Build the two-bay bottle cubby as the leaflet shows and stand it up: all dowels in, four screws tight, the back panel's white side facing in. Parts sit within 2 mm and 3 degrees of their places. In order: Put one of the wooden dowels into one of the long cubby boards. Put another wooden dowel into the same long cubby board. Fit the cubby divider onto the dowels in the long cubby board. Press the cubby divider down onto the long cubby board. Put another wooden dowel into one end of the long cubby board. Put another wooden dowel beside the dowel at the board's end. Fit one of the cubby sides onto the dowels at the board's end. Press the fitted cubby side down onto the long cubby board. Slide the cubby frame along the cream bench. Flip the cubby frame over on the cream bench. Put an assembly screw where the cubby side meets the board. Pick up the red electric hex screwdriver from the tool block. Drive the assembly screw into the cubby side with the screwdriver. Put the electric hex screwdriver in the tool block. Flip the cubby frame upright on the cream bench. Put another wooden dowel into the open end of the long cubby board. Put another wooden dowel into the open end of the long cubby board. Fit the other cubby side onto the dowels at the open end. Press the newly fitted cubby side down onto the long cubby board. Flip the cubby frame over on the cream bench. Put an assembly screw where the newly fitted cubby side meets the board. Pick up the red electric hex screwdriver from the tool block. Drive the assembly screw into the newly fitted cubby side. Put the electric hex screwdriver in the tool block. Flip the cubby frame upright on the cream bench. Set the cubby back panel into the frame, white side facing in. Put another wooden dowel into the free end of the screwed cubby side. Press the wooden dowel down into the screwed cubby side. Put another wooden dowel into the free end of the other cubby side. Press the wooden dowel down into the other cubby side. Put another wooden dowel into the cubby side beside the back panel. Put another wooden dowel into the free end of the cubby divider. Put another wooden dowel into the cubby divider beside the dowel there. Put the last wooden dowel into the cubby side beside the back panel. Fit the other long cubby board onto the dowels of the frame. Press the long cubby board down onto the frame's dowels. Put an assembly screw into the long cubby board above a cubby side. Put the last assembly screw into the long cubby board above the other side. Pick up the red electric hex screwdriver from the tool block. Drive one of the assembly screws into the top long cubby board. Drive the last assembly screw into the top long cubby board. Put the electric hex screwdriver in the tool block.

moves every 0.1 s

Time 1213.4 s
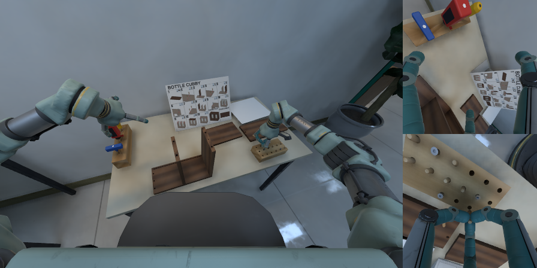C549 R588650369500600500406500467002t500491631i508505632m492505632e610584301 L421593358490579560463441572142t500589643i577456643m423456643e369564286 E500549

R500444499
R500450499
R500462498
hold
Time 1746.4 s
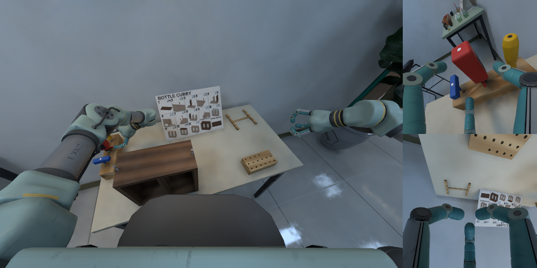C549 R606608361466576556406468486022t500481632i516509632m484509633e642561259 L382633365411537474472500596090t500553646i545474646m454474647e422568325 E500549

L497500498
hold
hold
hold
L492503494500501501500t500499500i499501500m501501500
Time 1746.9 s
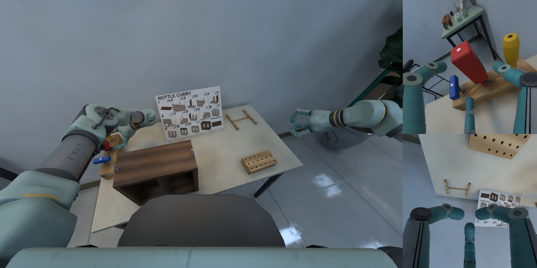C549 R606608361466576556406468486022t500481632i516509632m484509633e642561259 L382634365411537474472500596090t500553646i545474646m454474647e422569325 E500549

L485506490i500501500
L477509488501501502500
L474510489
L474510490
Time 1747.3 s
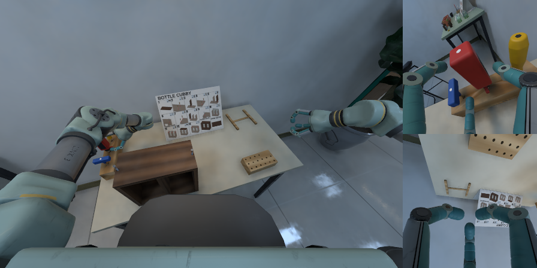C549 R606608361466576556406468486022t500481632i516509632m484509633e642561259 L376636362410536475473499596088t500552646i545474646m455474647e418570323 E500549

L476508491
L483505494
hold
hold
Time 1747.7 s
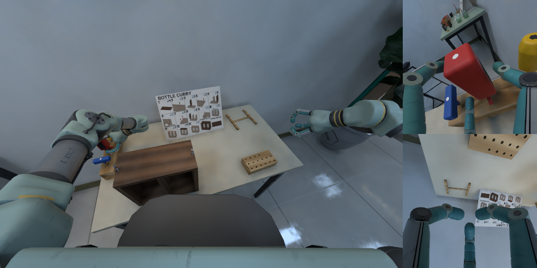C549 R606608361466576556406468486022t500481632i516509632m484509633e642561259 L370639361410536475473498596088t500552646i545474646m455474647e415571322 E500549

hold
L499499498
Lt500492500i492504500m507504500
Lt500488500i489506500m510506500
Lt500488500i489506500m510506500
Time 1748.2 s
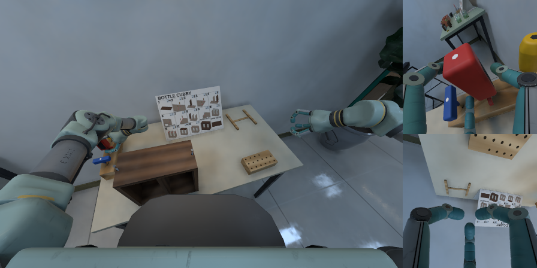C549 R606608361466576556406468486022t500481632i516509632m484509633e642561259 L370639361410536475473498596076t500546647i540477647m460477647e415572322 E500549

Lt500488500i490506500m510506500
Lt500488500i490506500m511506500
Lt500495500i489506500m511506500
Lt500502500i489506500m501500500
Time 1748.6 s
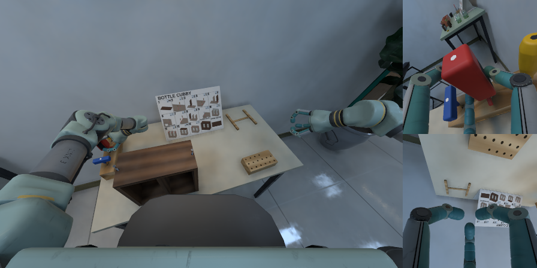C549 R606608361466576556406468486022t500481632i516509632m484509633e642561259 L370639361410536475473498596055t500537647i531482647m470482647e415571322 E500549

Li488507499m498500499
Lt500481494i485510493m518511492
Lt500466486i469519479m535521479
Lt500456478i460525465m544526467
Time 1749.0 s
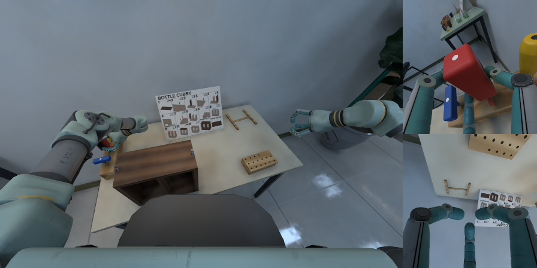C549 R606608361466576556406468486022t500481632i516509632m484509633e642561259 L370639361410536475473498596043t500536647i520484645m479485644e415571322 E500549

Li464526468m535525472
Lt500457477i473527474m524526479
Lt500458478i486527483m515527484
Li486528483m514527484
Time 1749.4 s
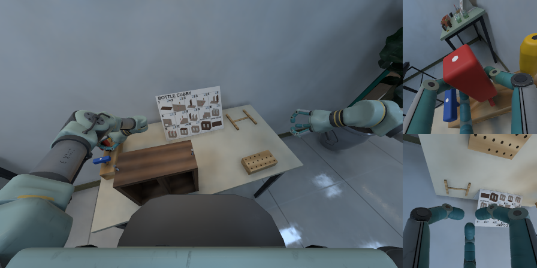C549 R606608361466576556406468486022t500481632i516509632m484509633e642561259 L370639361410536475473498596030t500536646i506484639m494485639e415572322 E500549

hold
Li487529483m512528484
Li488529483m511529484
Lt500457477i489530484m511529485
L500494499i490530484m510529485
L500484499i491530485m509530486e494492500
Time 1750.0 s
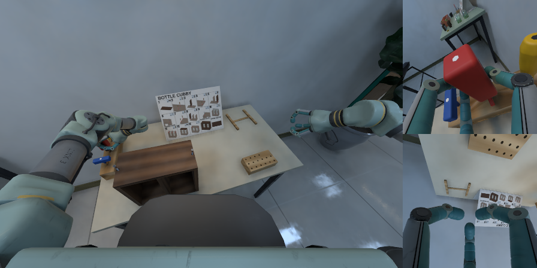C549 R606608361466576556406468486022t500481632i516509632m484509633e642561259 L370639360410536475473498596030t500536646i506485640m494485640e415571322 E500549

L500473499e490480500
L500462499i493531486m507530486
L500456498
L500454498t500457476i494532486m505531486
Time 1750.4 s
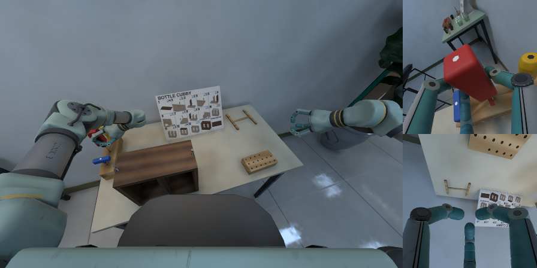C549 R606608361466576556406468486022t500481632i516509632m484509633e642561259 L370628361410536476473498596030t500536646i506485640m494485640e411563322 E500549

L499457498
L499462499t500456476i495532487m504532487
L499471499
hold
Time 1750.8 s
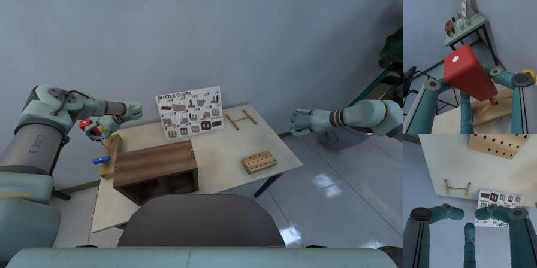C549 R606608361466576556406468486022t500481632i516509632m484509633e642561259 L370617361410536476473498596029t500537646i506486641m493486641e408552321 E500549

L500490498
hold
hold
hold
hold
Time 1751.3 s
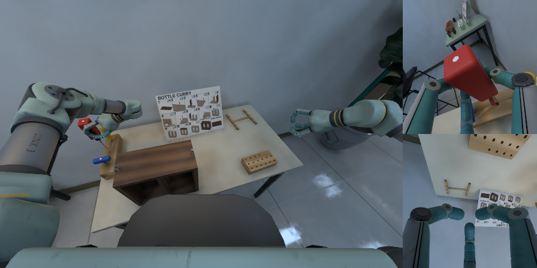C549 R606608361466576556406468486022t500481632i516509632m484509633e642561259 L370616360410536475473498596029t500537646i506486641m493486641e408550321 E500549

B497503500
B488512500
B477523500
Lt500455475m503531488 B469531500
